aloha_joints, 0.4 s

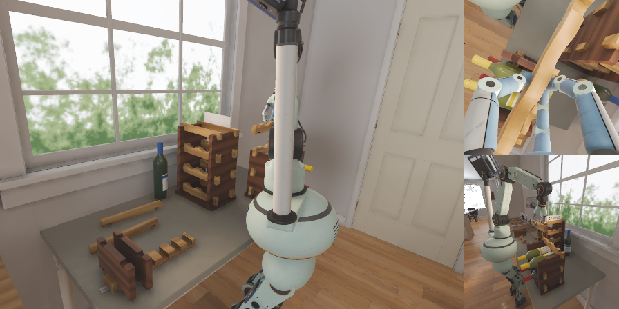R joints 74 15 99 15 84 -62, 157 -360 426, 7 35 -93, 96 -28 -3, 13, tips 0 -23 146, 8 7 142, -8 7 142. Torso joints 303. Base. Camera -223 899 663, 40 -87 -30, -90 -44 7
[1.285, 0.267, 1.725, 0.259, 1.457, -1.086, 0.09, 0.000, -0.023, 0.146, 0.008, 0.007, 0.142, -0.008, 0.007, 0.142, 0.303, 0.000, 0.000, 0.000]

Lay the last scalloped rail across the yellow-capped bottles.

[1.417, 0.503, 1.625, 0.203, 1.407, -1.256, 0.00, 0.000, -0.002, 0.135, 0.009, -0.007, 0.139, -0.009, -0.006, 0.139, 0.303, 0.000, 0.000, 0.000]
